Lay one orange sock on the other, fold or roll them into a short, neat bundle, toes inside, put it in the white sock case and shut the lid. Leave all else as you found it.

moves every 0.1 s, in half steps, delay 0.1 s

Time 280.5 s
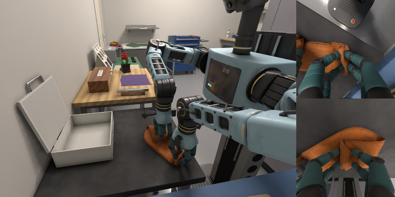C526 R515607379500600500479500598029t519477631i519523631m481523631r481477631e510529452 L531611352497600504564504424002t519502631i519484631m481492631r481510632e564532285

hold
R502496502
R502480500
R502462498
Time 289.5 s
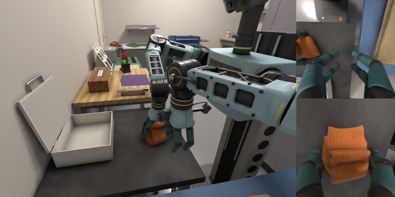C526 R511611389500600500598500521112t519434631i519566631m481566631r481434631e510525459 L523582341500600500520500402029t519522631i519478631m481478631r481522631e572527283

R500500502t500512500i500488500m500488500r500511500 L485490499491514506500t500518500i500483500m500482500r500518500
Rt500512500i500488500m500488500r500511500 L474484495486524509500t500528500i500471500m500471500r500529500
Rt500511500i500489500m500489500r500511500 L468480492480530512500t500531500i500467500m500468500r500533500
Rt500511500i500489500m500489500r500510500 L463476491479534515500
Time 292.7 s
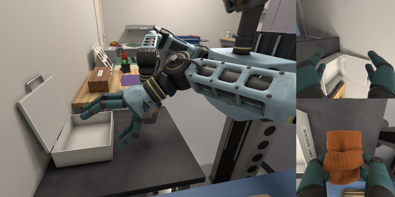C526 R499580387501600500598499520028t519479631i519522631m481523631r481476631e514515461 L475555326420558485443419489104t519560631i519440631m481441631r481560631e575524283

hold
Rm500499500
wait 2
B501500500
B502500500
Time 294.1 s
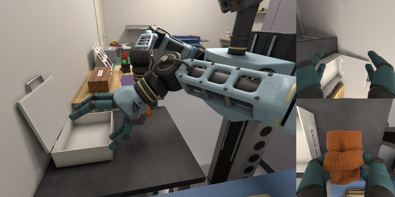C526 R493580386500600500598500521028t519479631i519522631m481523631r481476631e509515460 L469555325420558485443418490104t519560631i519440631m481441631r481560631e570524281

B511500500
B511500500
B510500500
B509500500
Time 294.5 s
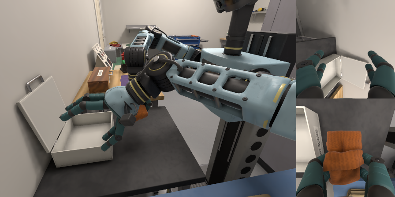C526 R489580385500600500598500521028t519479631i519522631m481523631r481476631e505515460 L464555324420558485443418490104t519560631i519440631m481441631r481560631e565524281

B508500500
B506500500
B505500500
B504500500
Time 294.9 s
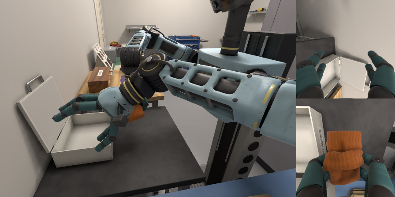C526 R486580384500600500598500521028t519479631i519522631m481523631r481476631e501515459 L461555324420558485443418490104t519560631i519440631m481441631r481560631e562524280

hold
hold
B502500500
B505500500
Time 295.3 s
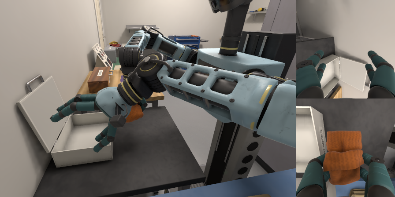C526 R485580384500600500598500520028t519479631i519522631m481523631r481476631e500515459 L460555323420558485443418490104t519560631i519440631m481441631r481560631e561524280

B507500500
B508500500
B509500500
B509500500
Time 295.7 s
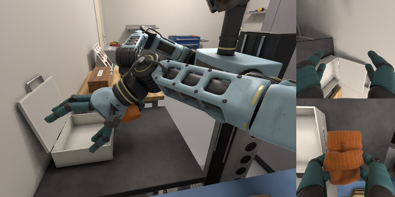C526 R481580384501600500598499521028t519479631i519522631m481523631r481476631e497515458 L457555323420558485443418490104t519560631i519440631m481441631r481560631e558524279

B509500500
B507500500
B505500500
hold
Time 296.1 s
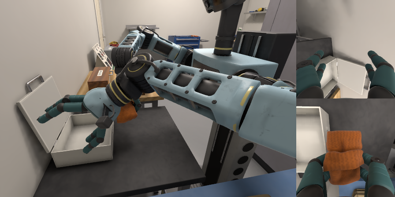C526 R479580383501600500598499521028t519479631i519522631m481523631r481476631e494515458 L454555322420558485443418490104t519560631i519440631m481441631r481560631e555524279

hold
hold
hold
hold
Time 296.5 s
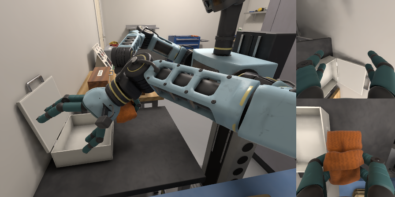C526 R479580383500600500598500520028t519479631i519522631m481523631r481476631e494515458 L454555322420557485443418490104t519560631i519440631m481441631r481560631e555524279

hold
R480498500
R454496497
R421496494500502500500
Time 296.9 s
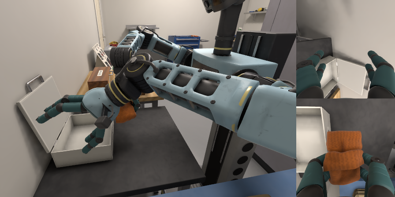C526 R477580383500600500598500520028t519479631i519522631m481523631r481476631e494515457 L454555322420558485443418490104t519560631i519440631m481441631r481560631e554524279

R398496491
R381496488
R375498490498502502500
R381506490499504504500
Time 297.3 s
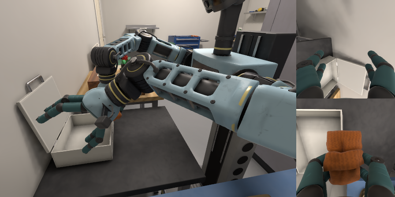C526 R461579381502600500598498520028t519479631i519522631m481523631r481476631e492519452 L454555322420558485443418490104t519560631i519440631m481441631r481560631e554524279

R392520492
R411542494
R431568494
R454590497
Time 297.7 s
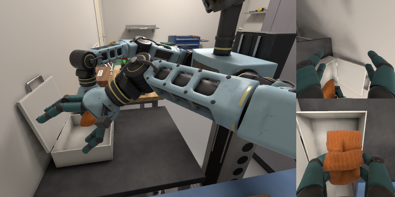C526 R445583380501600500598499518028t519479631i519522631m481523631r481476631e492525441 L454555322420558485443418490104t519560631i519440631m481441631r481560631e555524279

R471604498
R484600501
R492586500
R498570500
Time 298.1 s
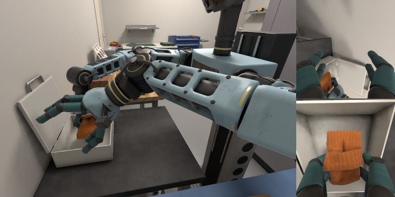C526 R439598379501600500598499518028t519479631i519522631m481523631r481476631e491535436 L454555322420558485443418490104t519560631i519440631m481441631r481560631e555524279

R500556502
R502538502
hold
hold
